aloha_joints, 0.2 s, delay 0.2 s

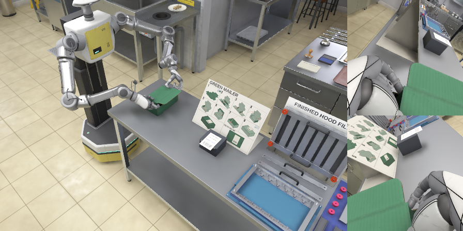R joints 36 41 -45 108 31 -46 108, 700 -73 95, 14 84 -52, 94 -28 -21, 28, tips 15 20 121, 16 82 124, 7 47 80, -11 43 71. L joints 48 54 -66 106 28 -30 127, 702 96 94, 11 -85 -52, -94 -25 21, 27, tips 15 -21 122, 17 -81 123, 6 -47 78, -11 -44 70. Torso joints 746. Base. Camera 1633 -1081 1245, -45 58 -68, 79 61 -1
[0.837, 0.945, -1.156, 1.851, 0.484, -0.523, 2.211, 0.26, 0.015, -0.021, 0.122, 0.017, -0.081, 0.123, 0.006, -0.047, 0.078, -0.011, -0.044, 0.070, 0.627, 0.714, -0.790, 1.878, 0.547, -0.803, 1.882, 0.27, 0.015, 0.020, 0.121, 0.016, 0.082, 0.124, 0.007, 0.047, 0.080, -0.011, 0.043, 0.071, 0.746, 0.000, 0.000, 0.000]

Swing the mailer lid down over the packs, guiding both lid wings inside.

[0.889, 1.014, -1.205, 1.848, 0.568, -0.462, 2.190, 0.38, 0.013, -0.011, 0.129, 0.017, -0.090, 0.131, 0.006, -0.047, 0.080, -0.011, -0.043, 0.072, 0.633, 0.772, -0.773, 1.890, 0.616, -0.794, 1.867, 0.41, 0.012, 0.007, 0.131, 0.016, 0.091, 0.132, 0.007, 0.047, 0.081, -0.011, 0.044, 0.072, 0.746, 0.000, 0.000, 0.000]
